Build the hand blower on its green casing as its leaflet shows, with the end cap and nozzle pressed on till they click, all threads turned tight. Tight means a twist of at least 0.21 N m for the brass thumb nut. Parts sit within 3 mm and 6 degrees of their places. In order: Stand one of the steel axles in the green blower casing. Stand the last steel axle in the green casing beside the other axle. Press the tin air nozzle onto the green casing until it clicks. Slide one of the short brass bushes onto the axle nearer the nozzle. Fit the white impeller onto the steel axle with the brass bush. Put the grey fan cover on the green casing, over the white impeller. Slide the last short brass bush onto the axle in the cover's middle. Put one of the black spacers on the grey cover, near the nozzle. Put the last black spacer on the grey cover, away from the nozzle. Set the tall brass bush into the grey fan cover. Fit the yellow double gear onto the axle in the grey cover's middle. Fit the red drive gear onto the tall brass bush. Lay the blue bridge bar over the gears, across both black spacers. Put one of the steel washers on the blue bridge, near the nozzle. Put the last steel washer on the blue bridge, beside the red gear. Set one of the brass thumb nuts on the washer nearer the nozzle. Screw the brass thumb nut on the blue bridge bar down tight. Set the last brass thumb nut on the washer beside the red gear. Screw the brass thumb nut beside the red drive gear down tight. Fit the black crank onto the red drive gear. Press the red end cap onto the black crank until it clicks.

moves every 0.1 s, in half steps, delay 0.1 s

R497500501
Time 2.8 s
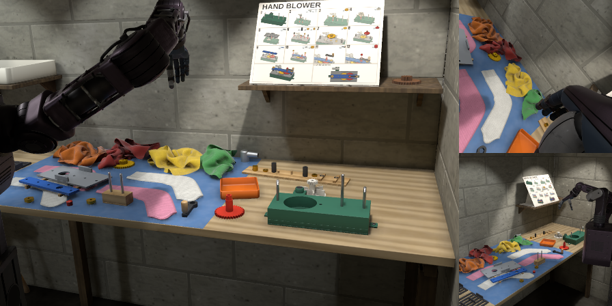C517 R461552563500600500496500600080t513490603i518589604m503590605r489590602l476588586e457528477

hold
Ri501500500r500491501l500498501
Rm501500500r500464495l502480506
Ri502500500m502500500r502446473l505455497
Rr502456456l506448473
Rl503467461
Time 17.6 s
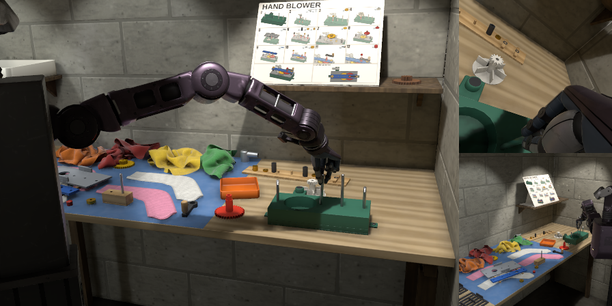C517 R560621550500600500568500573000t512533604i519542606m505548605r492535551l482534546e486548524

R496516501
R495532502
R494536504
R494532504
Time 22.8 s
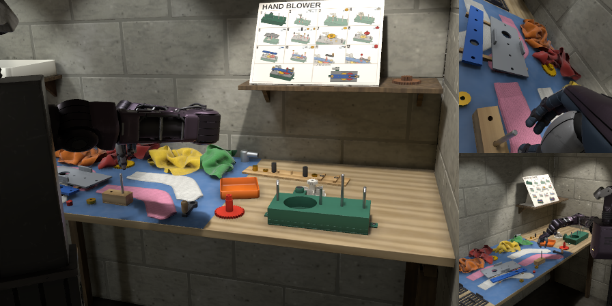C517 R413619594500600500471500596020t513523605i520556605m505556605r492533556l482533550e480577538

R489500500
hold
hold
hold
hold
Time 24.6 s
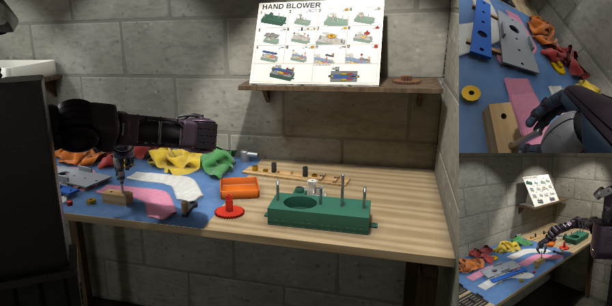C517 R411631594499600501470499595020t513523605i520556605m505556605r492533556l482533550e478583539

hold
Rt500506500i500496500m500495500
hold
Rt500506500i500495500
Rt500505500i500495500m500495500
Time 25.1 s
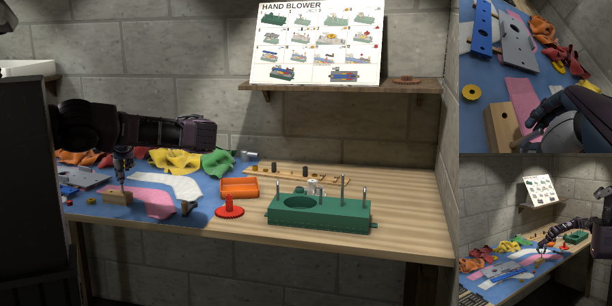C517 R411631594500600501470499595013t513527605i520553605m505552605r492533556l482533550e478584539

Rt500505500i500495500m500495500
Rt500505500i500495500m500495500
Rt500506500i500495500m500495500
Rt500500499i500495500m500500499
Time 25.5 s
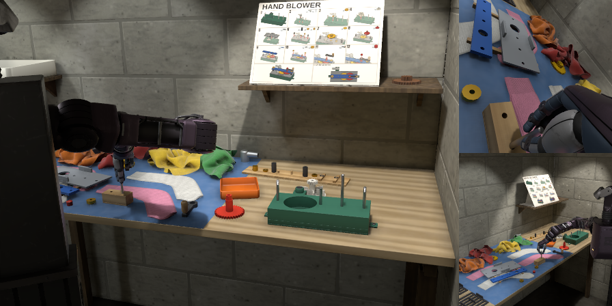C517 R411631594500600501470499595003t513532605i520547605m506548605r492533556l482533550e478584539

Rt500505498i500499499m500498499
Rt500507497i499499499m499497498r500500498l500501499
Rl500500498
Rr500500497
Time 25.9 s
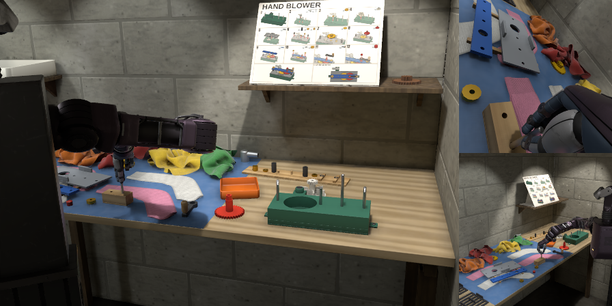C517 R411631594500600501470499595001t513532605i520545605m506547605r492533556l482533550e478584539

Rt500505499l500500498
hold
hold
Ri500497499r500501499
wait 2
R498484499
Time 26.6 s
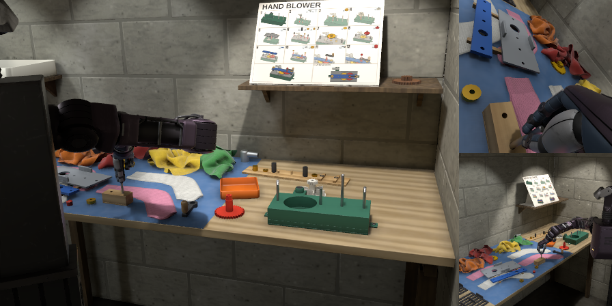C517 R411631594500600501470499595000t513534605i520546605m505547605r492534552l482533547e478584539

R498468499
R499458497
R498456499
R498462499
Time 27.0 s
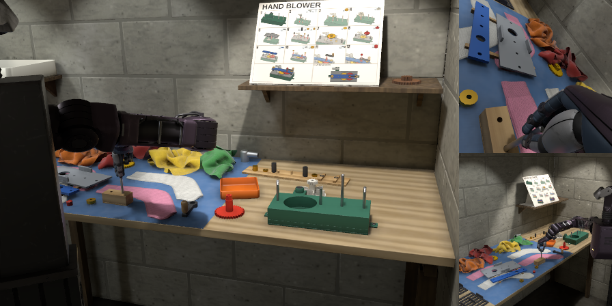C517 R411625594500600501470499595000t513534605i520545605m505547605r492534552l482533547e478582540

R498468499
R498480499
hold
hold
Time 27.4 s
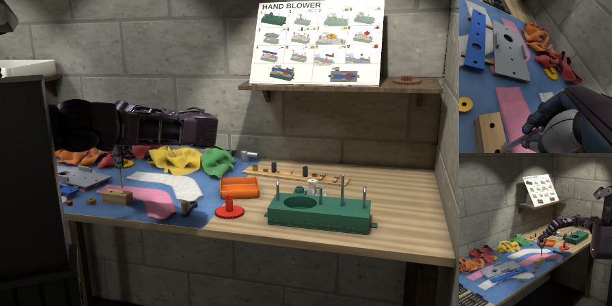C517 R411619594500600501470499595000t513534605i520545605m505547605r492534552l482533547e478580540

hold
R517500493500504500500
R541498487500508500500
R560496481500514500500
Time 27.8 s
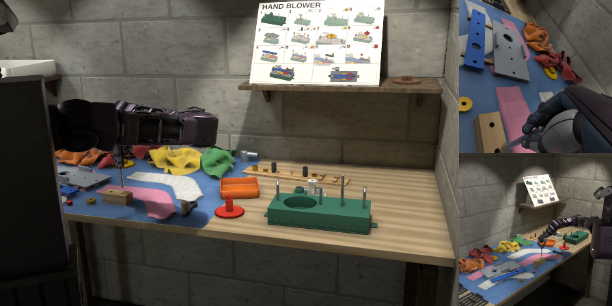C517 R412619594500600501471499596000t513534605i520545605m505547605r492534552l482533547e479579539

R571494479500520500500
R578494479500524500500
R583494483500526500500
R584494486498528499500e513428445
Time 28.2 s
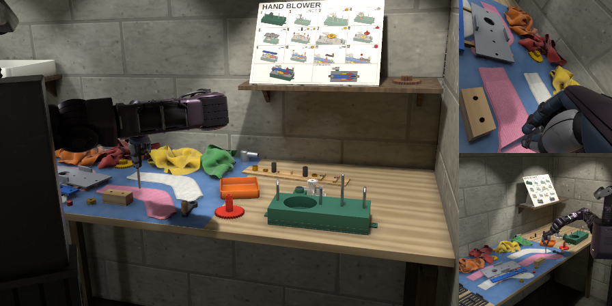C517 R428618590500600501485499599000t513534605i520545605m505547605r492534552l482533547e486563528

R583494487498530499500
R584494490500530500500
R586496491501530498500
R586494493501528498500
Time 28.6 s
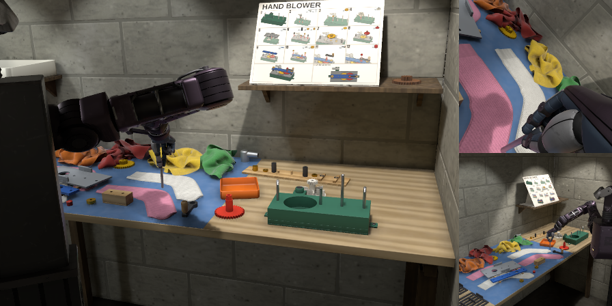C517 R446617587499600500506500600000t513534605i520545605m505547605r492534552l482533547e488549517

R584494492498528499500
R584494492498528499500
R582496491501526498500
R582496491501526498500t499504498i499498499r500500499l501501499
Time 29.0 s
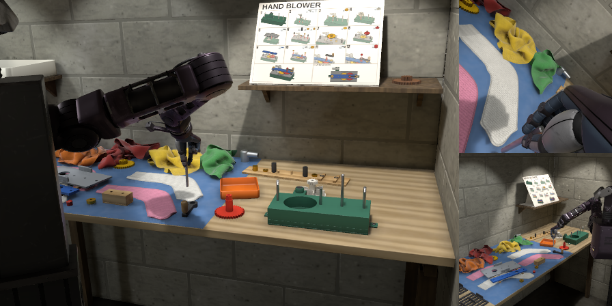C517 R466616585499600500528500596000t513534605i520545605m505547605r492534552l482533547e487541509

R584494492500528500500
R584494490498528499500
R583494487499526497500
R582494485501526498500
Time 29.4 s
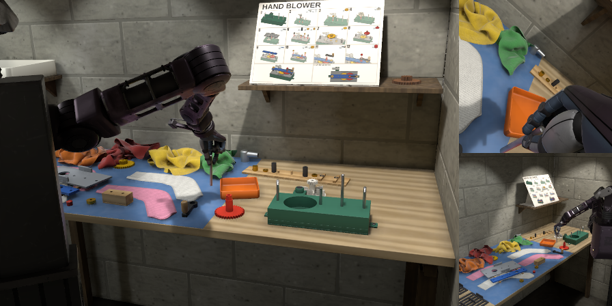C517 R484615583499600500547500588000t513534604i520545605m505547605r492534551l482534546e486537505

R582492485500526500500
R581492482500526500500
R583494481501526498500
R580494478501526498500
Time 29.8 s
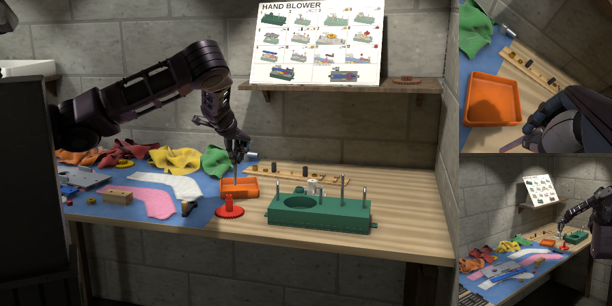C517 R503614580499600500563500578000t513534604i520545605m505547605r492534551l482534546e486535503

R580494473498528499500
R577494470498528499500
R575496468501526498500
R576498461501526498500
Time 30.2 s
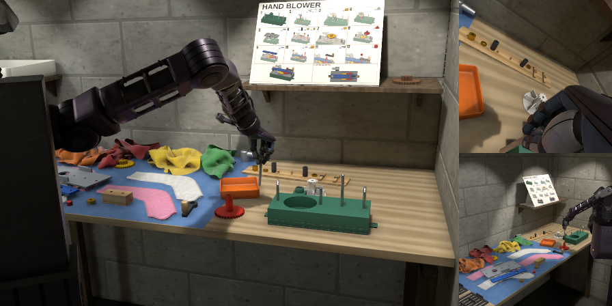C517 R519613575499600500576501565000t513534604i520545605m505547605r492534551l482534546e485534503

R573502456499528497500
R566510452498530499500
R559520449500528500500
R546534455501524498500
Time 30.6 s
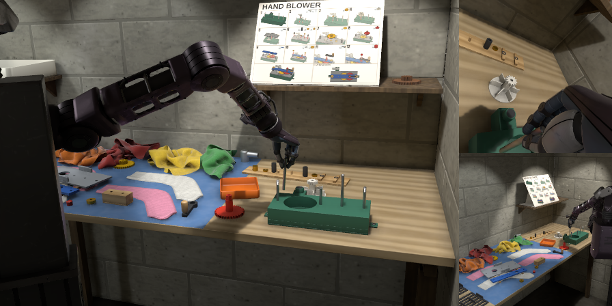C517 R537614564499600500589501545000t512534604i520545605m505547605r492534551l482534546e486536503

R533544463499520497500
R517546476498514499500
R506538489500508500500
R499520497
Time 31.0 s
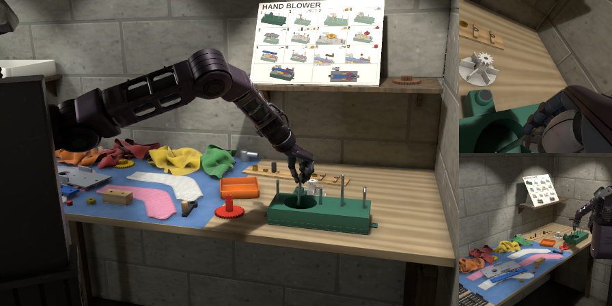C517 R545623556499600500595501532000t512534604i520545605m505547605r492534551l482534546e488541505

hold
hold
hold
hold
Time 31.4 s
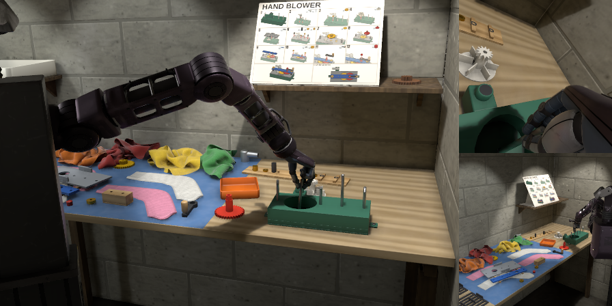C517 R546626556499600500595501530000t512534604i520545605m505547605r492534551l482534546e488542506

hold
R495498502
hold
hold
hold
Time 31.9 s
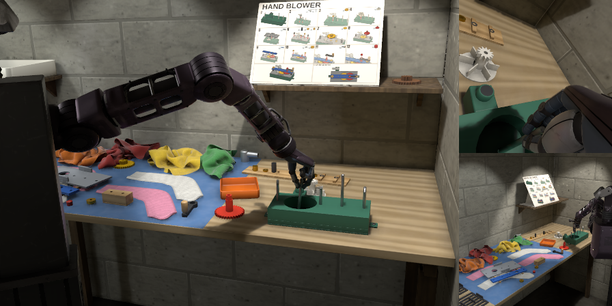C517 R545626556499600500595501531000t512534604i520545605m505547605r492534551l482534546e488542506

R498508499500502500500
R498514499
R497516501
R497514501501500498500
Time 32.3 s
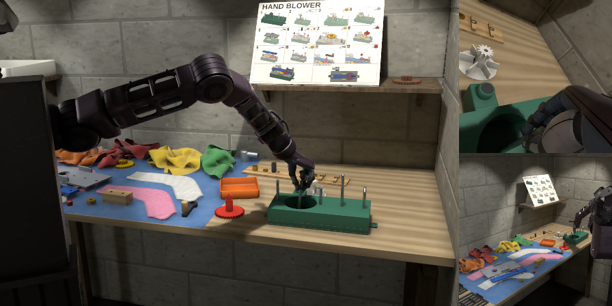C517 R546627556499600500595501530000t512534604i520545605m505547605r492534551l482534546e488543507

R498508499
hold
hold
hold
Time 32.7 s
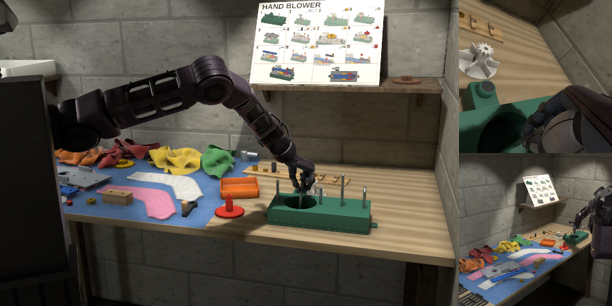C517 R546629556500600500595500530000t512534604i520544605m505547605r492534551l482534546e489544507

R496482501
R496460501
R496444501
R496440501
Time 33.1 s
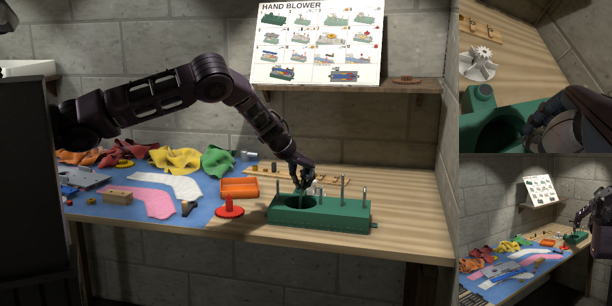C517 R546625556500600500596500530000t512534604i520545605m505547605r492534551l482534546e488542506

R496446501
R497456501
R497474501
hold
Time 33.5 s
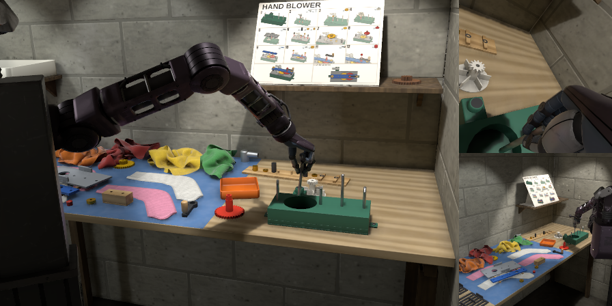C517 R546614556500600500595500530000t512534604i520545605m505547605r492534551l482534546e486536502

hold
hold
R498516499
R498534499
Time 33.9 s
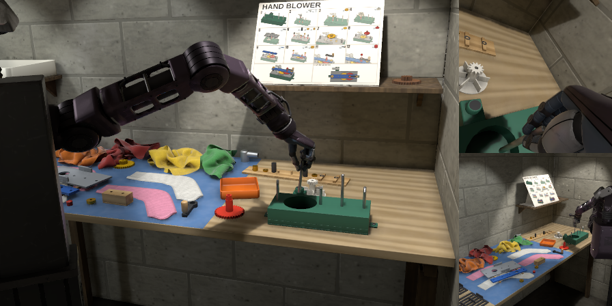C517 R546613556500600500596500530000t512534604i520545605m505547605r492534551l482534546e486536502

R500544500
R500546500
R498540499
R498532499
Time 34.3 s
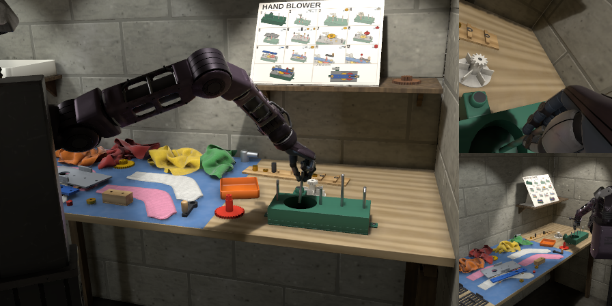C517 R546620556500600500595500530000t512534604i520545605m505547605r492534551l482534546e488540505

R498518499498500499500
hold
hold
hold
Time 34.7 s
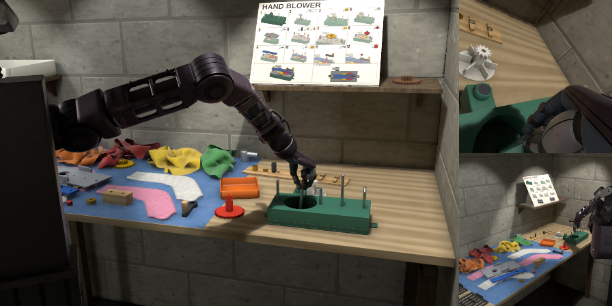C517 R546626556500600500595500530000t512534604i520545605m505547605r492534551l482534546e488543506

R496504501
R496510501
R497514501
R498514499
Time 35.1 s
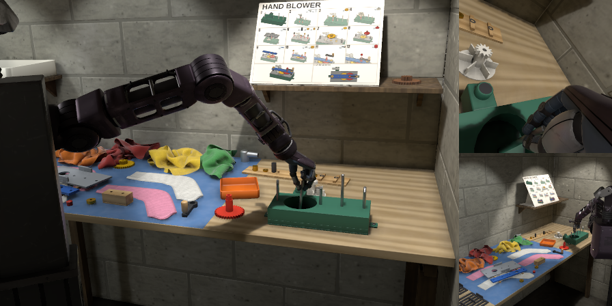C517 R546627556500600500595500530000t512534604i520545605m505547605r492534551l482534546e488543507

hold
hold
hold
R493506502
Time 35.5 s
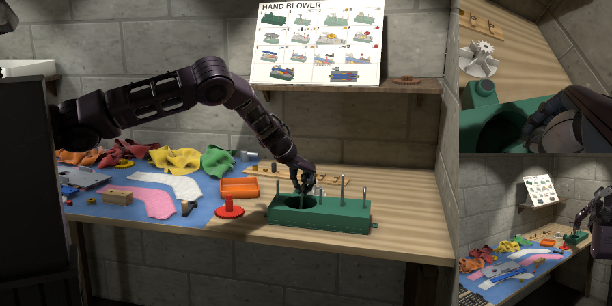C517 R546629556500600500595500530000t512534604i520545605m505547605r492534551l482534546e489544508

R491510501t500503500i500499500
R491508501t500501500i500499500m500499500
Rt500499500i500501500m500501500
Rt500497500i500503500m500503500
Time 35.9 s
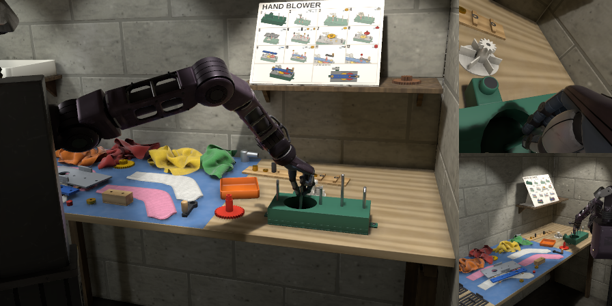C517 R545631556500600500595500530000t512534605i520545605m505547605r492534551l482534546e489545508

Rt500495500i500505500m500505500
Rt500494500i500507500m500506500r500500502l500500501
Rt500495500m500504500r500499502
Rm501501500r500499503
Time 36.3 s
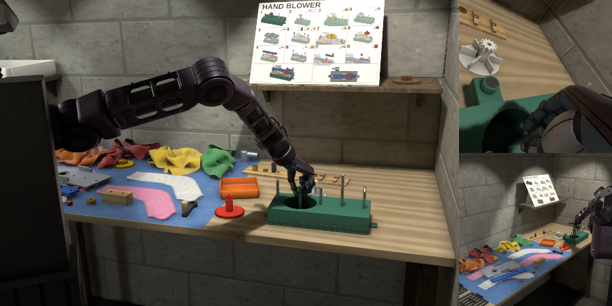C517 R545631556500600500595500530009t512529605i520549605m505552605r492534551l482534546e489545508

Rr500500502l500500501
Rr500500502l500500501
Rl500500501
Rr500500501l500500501
Rl500500501
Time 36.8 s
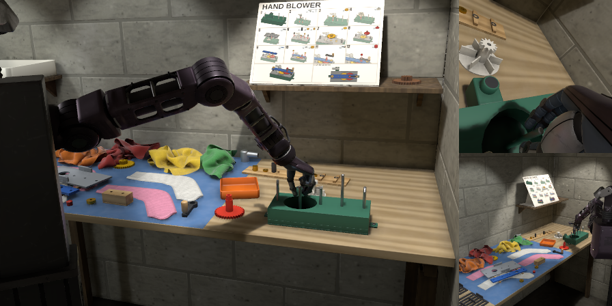C517 R545631556500600500595500530014t512526605i520553605m506553605r492534554l482534548e489545508

R498494499
R498476499
R496456501501498498500t500494500i500506500m500506500l500499501
R487454502500494500500t500486500i500514500m500514500
R473458503500490500500
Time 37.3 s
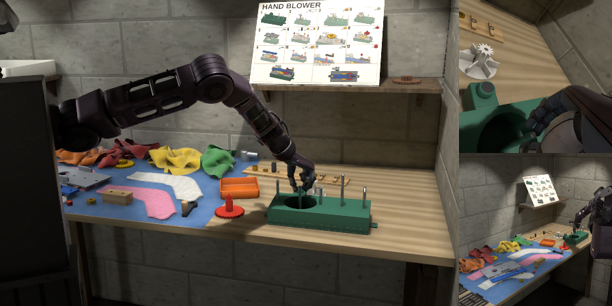C517 R546626556500600500595500530016t512525605i520554605m506554605r492534555l482534549e488542506

R449462507500484500500
R424466511500476500500
R405472515500470500500e486468463
R397480514499468502500
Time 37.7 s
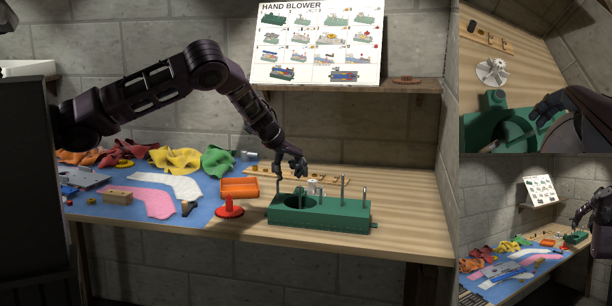C517 R535618557501600500591499542041t512513605i520567605m506567605r492534555l482533550e485534501

R393490515499466502500
R393500515501466503500
R390506516501464503500
R393508515500464500500
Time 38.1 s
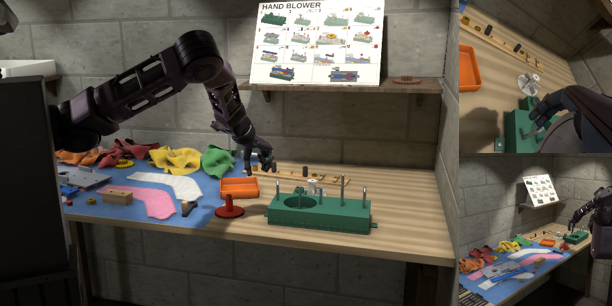C517 R513615560501600500578500563042t512512605i520567605m506567605r492534555l482533550e483530493

R393508513500466500500
R400508513499470502500
R422508510499476502500
R443508509499482502500
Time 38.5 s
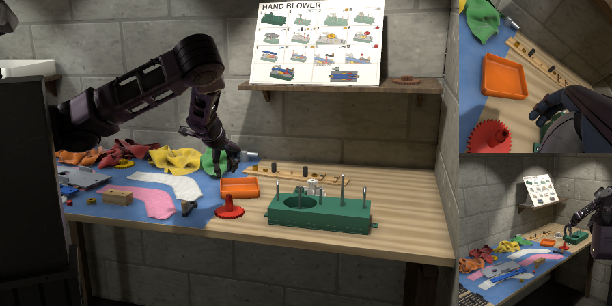C517 R493617563501600500562499579042t512512605i520567605m506567605r492534555l482533550e484532491

R468504506
hold
R498500499500500500500
hold
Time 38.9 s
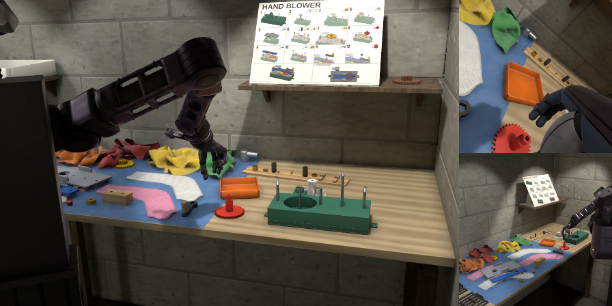C517 R483618564500600500553500585042t512512605i520567605m506567605r492534555l482533550e485533492

hold
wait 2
R497496501
R497486501e502488501
R497472501e502474501
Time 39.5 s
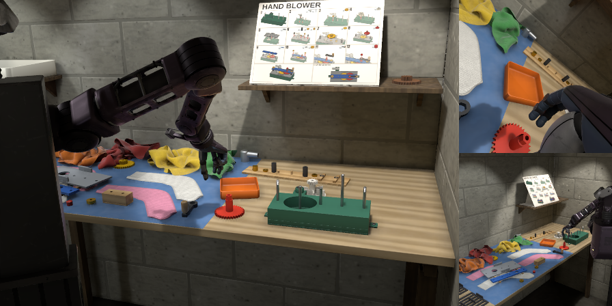C517 R484618564500600500553500585042t512512605i520567605m506567605r492534555l482533550e484533492

R498462499e500462500
R498452499e496454499
R496450501e496454499
R496456501e500460500
